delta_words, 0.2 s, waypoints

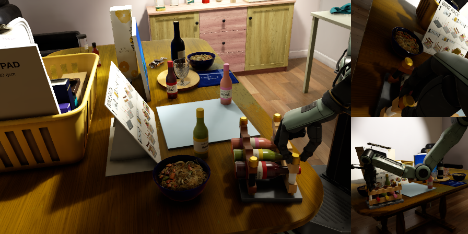R 292 517 703, 0 100 0, -93 0 36, 15, tips 13 39 148, 32 72 150, 7 73 150, -14 52 67. Base. Camera 666, -3 47 88, 100 6 0

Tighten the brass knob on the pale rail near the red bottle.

R up 2 cw 1 close 13t502504499i499499499m500498500r500500500 B500500500
